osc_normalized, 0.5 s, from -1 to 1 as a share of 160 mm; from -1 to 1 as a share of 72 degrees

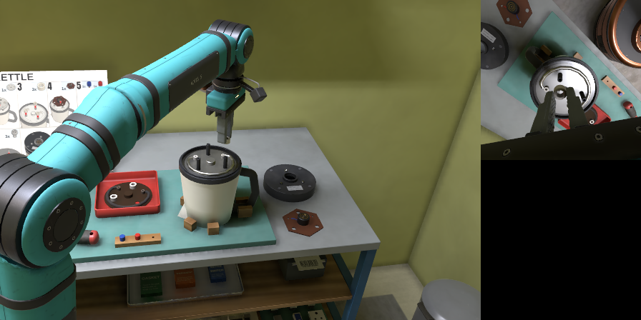R 358 -531 269, 0 0 -100, -52 85 0, 18. Base. Camera -412 10 811, 67 -51 -54, -57 -82 7

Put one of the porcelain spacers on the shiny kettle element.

[-0.001, 0.002, -0.034, 0.000, 0.000, 0.000, 0.76, 0.000, 0.000, 0.000]
